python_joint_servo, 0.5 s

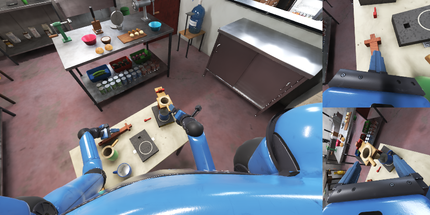R joints -3 -24 137 -1 -58 -135, 456 -199 308, 81 3 -58, -38 -73 -57, 94. L joints 22 12 65 45 -80 58, 520 228 79, 27 -65 -71, -96 -10 -28, 0. Torso joints 830. Base. Camera 99 -16 943, 53 -12 -84, -22 -97 0
right.servo_j([-0.049, -0.417, 2.388, -0.010, -1.017, -2.354])
right.gripper.move(0.094)
left.servo_j([0.390, 0.202, 1.141, 0.790, -1.403, 1.012])
left.gripper.move(0.000)
torso.move(0.830)
base.move(0.000, 0.000, 0.000)

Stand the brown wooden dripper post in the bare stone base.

left.servo_j([0.468, 0.225, 1.092, 0.788, -1.435, 1.200])
left.gripper.move(0.040)
